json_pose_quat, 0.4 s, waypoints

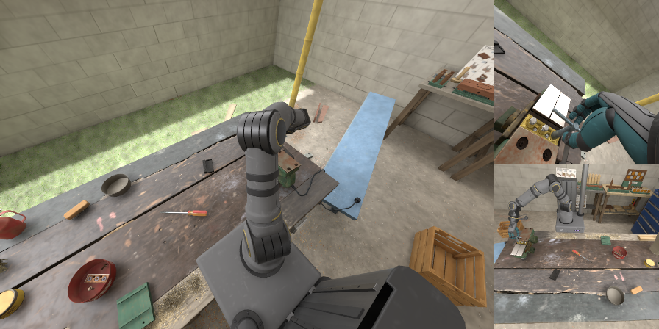R 376 -375 1004, -1 0 -100, 94 -34 -1, 22, tips 13 22 104, 20 56 105, 5 57 105. Base. Head -38 52. Camera -1 111 1559, 49 -39 -78, -62 -78 0
{"arm": {"position": [0.376, -0.375, 1.004], "rotation": [0.001, -0.817, -0.576, 0.003], "gripper": 0.022, "thumb": [0.013, 0.022, 0.104], "index": [0.020, 0.056, 0.105], "middle": [0.005, 0.057, 0.105]}, "base": [0.000, 0.000, 0.000], "head": [-0.669, 0.899]}

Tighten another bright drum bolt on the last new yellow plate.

{"arm": {"position": [0.374, -0.378, 0.965], "rotation": [0.003, -0.804, -0.594, 0.013], "index": [0.020, 0.057, 0.105]}, "base": [0.001, 0.000, -0.001], "head": [-0.653, 0.899]}
